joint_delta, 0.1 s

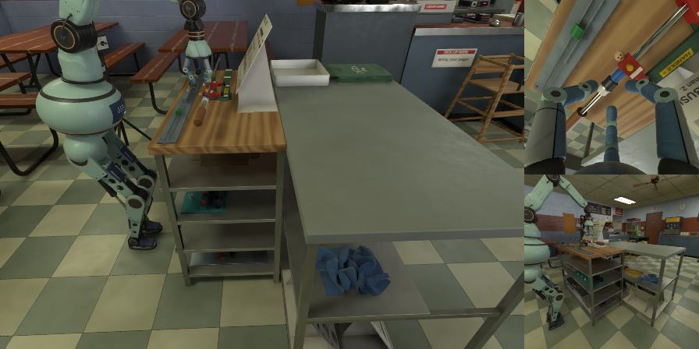R joints 11 22 104 2 47 -24, 464 -91 981, 0 1 -100, 98 20 0, 46, tips 0 -31 147, 27 16 147, -27 16 147. Torso joints 288. Base. Camera 664 -1287 1332, 3 83 -56, 100 -4 0

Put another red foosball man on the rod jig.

R499499501499499501501t500500500i500500500m500500500 B500527500
